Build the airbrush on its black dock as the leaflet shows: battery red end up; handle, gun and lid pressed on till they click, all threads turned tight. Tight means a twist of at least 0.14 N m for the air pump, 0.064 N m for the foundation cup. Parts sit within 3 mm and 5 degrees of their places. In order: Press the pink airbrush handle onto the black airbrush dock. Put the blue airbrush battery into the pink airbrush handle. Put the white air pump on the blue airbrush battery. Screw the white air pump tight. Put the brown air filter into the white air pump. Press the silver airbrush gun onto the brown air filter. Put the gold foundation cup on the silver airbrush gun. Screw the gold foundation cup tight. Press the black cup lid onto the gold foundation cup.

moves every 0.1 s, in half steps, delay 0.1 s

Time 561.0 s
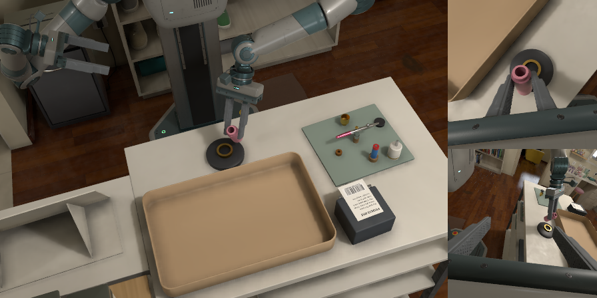C553 R395759537590544509520478405128e306798572 L483806495482587455409502542035e573726553

L465500479449468520500
L477510488466478513500
L487510495480488508500
L496508499
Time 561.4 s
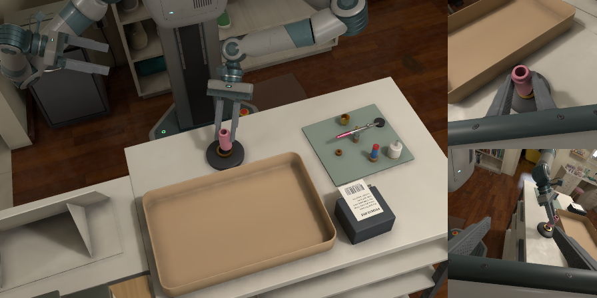C553 R395759536590544509520478405128e306798572 L477806491484567428403501522035e570742550

hold
L501500503
hold
hold
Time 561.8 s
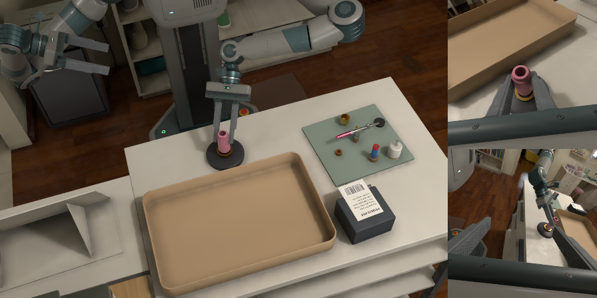C553 R395759537590544509520478405128e306798572 L476808491485564425402500520035e569746549

L501500504
L501504504
L501508504
L501512504
L501512503
L501512503
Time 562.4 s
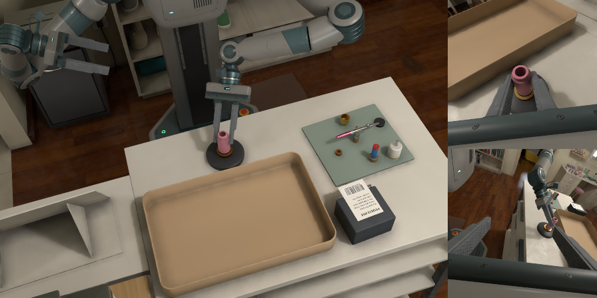C553 R395759537590544509520478405128e306798572 L476809491485564425402500520035e569747549

L501512503e494506498
L501514503
L501514503
L501514503
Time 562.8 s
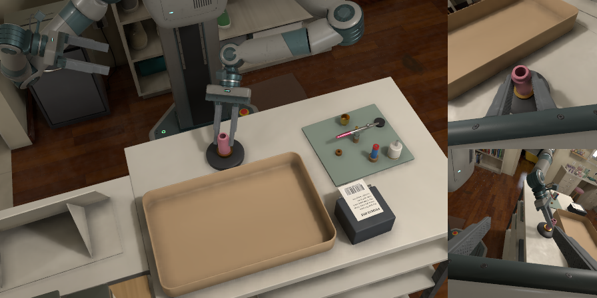C553 R395759537590544509520478405128e306798572 L476811491485564425402500520035e569749549

L501510503
hold
L502498501500500500500
L501498503
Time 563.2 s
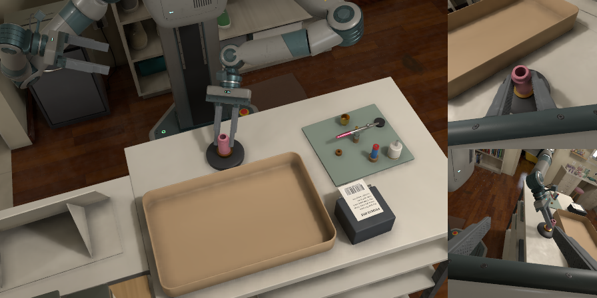C553 R395759537590544509520477405128e307798572 L476812491485563424402500520035e569750549

hold
hold
L501498503500500500500
hold
L501500503
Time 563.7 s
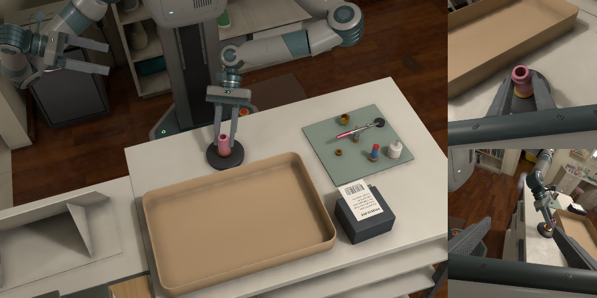C553 R395759537590544509520478405128e306798572 L476812491485564425402500520035e569750549

L501504503
L501508503
L501512503
L501518503503500499500
L501522503
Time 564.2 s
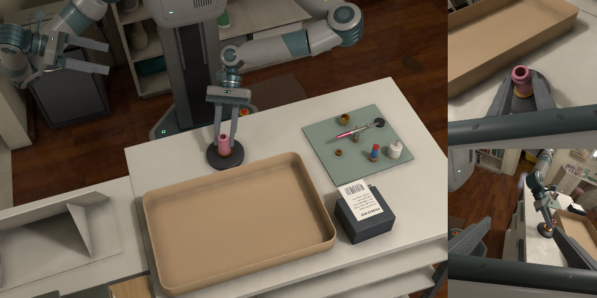C553 R395759537590544509520477405128e306798572 L476812491485563424402500520035e569750549

L501528503
L501530503
L502500501500500500500
L502500501503500499500
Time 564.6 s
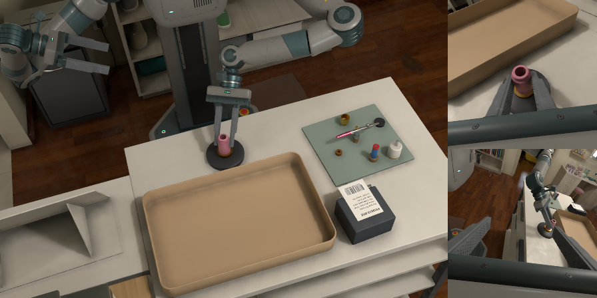C553 R395759537590544509520477405128e307798572 L476812491485563424402500520035e569751550

hold
hold
hold
hold
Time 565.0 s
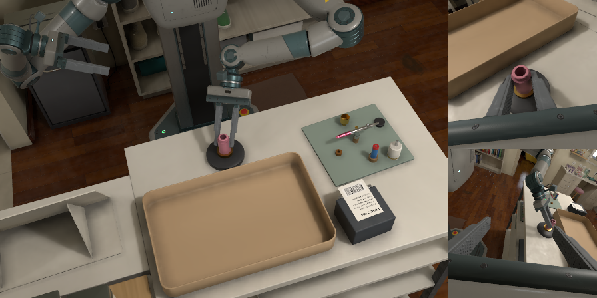C553 R395759536590544509520478405128e306798572 L476812491484563424402500520034e569751550

L499500502503500499518
hold
hold
hold
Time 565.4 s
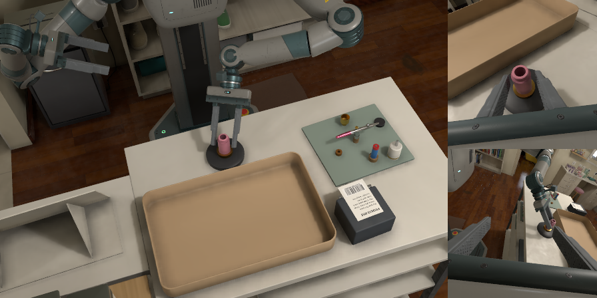C553 R395759537590544509520478405128e306798572 L476813491485564424402500520052e569751550

L503496503502500501500
L503476503
L502446501e501458498
Re500500500 L506412500503496499500e499426496
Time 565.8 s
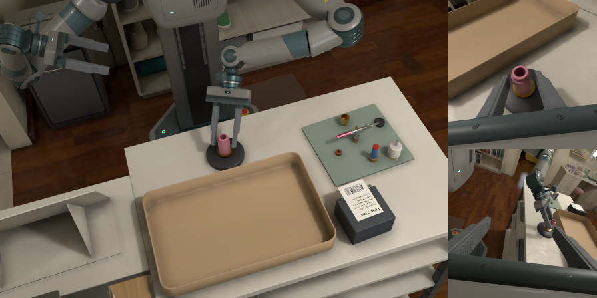C553 R395759537590544509520478405128e306798572 L476812491485564425402500520052e569750550

L513388500504492499500e503402499
L534380499509486499500
L558384497511482498500
L589408495513480498500e542418542
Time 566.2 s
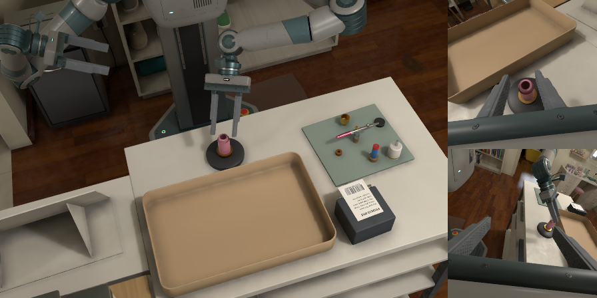C553 R395759537590543509520478405128e306798572 L478796491488566426401500517052e569737550

L615438491515478499500e555440555
L630472490515478499500e568462566
L639494489515478499500
L641510490515478499500
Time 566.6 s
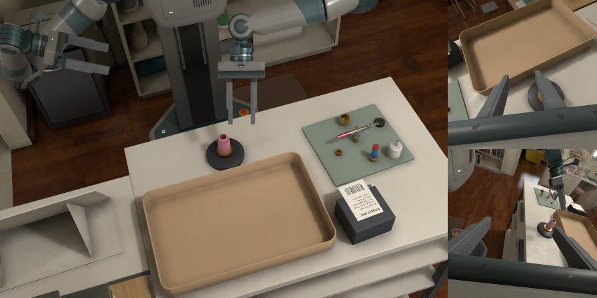C553 R395759537590544509520478405128e307798572 L494785489497572431400500505052e578725558

L641516490515476499500
L641520492515476501500e553506561
L641522492515476501500e551508560
L642520492515476501500e545502558
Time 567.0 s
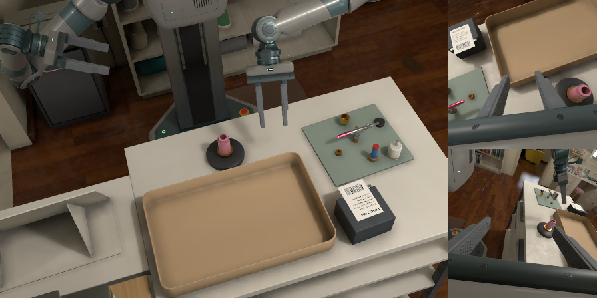C553 R395759537590544509520478405128e306798572 L517787487505578437400500492052e588726569

L642522492516478501500
L641520492516478503500
L639520491516476503500
L641520492514476503500
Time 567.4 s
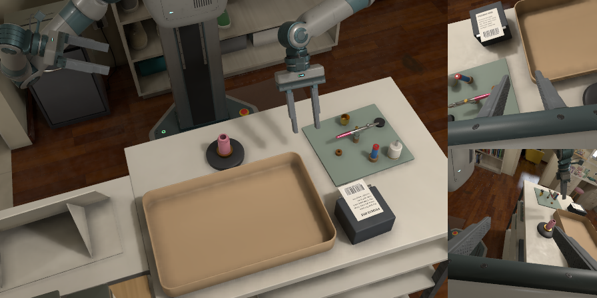C553 R395759537590544509520478405128e307798572 L540791485512583446402500480052e595727578

L638520493514476503500e520508533
L638520493514478503500e516506527
L639518491513478505500e511502518
L636518492513478505500
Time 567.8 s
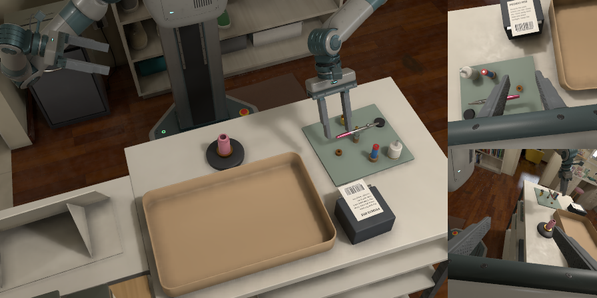C553 R395759537590544509520478405128e306798572 L563794483516588455406501467052e599729584

L632518493511478504500
L606524494509482503500
L575530498506486502500
L540524499504492501500
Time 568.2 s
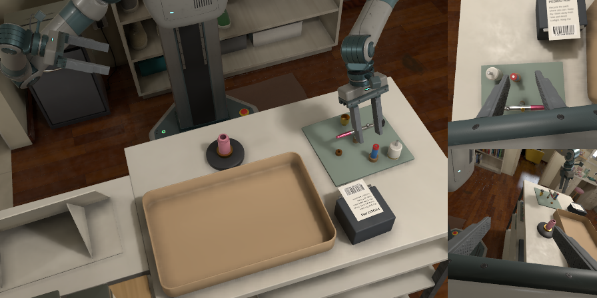C553 R395759537590544509520478405128e306798572 L584798481519591464410501456052e601730586

L518514502
hold
hold
hold
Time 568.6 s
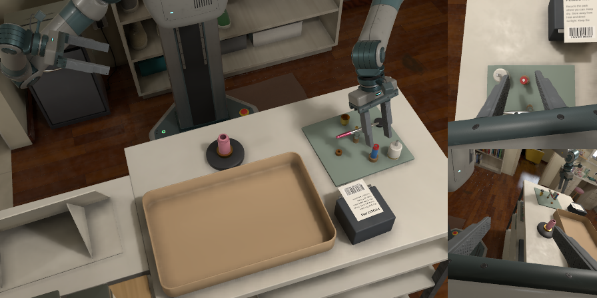C553 R395759537590544509520478405128e306798572 L589801481519592466412501453052e601732586

L500518500498500499482
L500536500496500501500
L500546500
L499542502
L500526500
